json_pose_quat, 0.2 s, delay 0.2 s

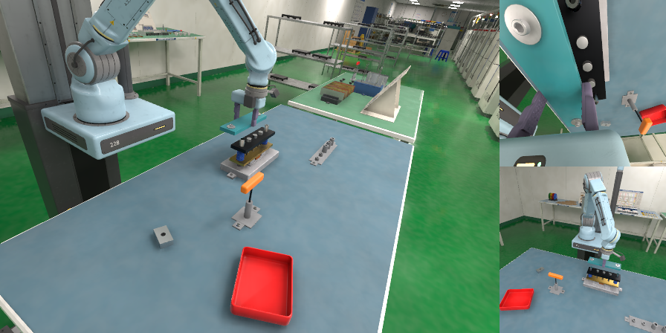R 506 230 154, 2 0 -100, 100 0 2, 56. Base. Camera 900 -495 486, -40 76 -52, 84 53 13
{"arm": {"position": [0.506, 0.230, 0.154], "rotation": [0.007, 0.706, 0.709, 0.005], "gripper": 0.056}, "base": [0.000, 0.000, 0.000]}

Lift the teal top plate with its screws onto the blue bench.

{"arm": {"position": [0.450, 0.214, 0.099], "rotation": [0.005, 0.705, 0.709, 0.002], "gripper": 0.046}}
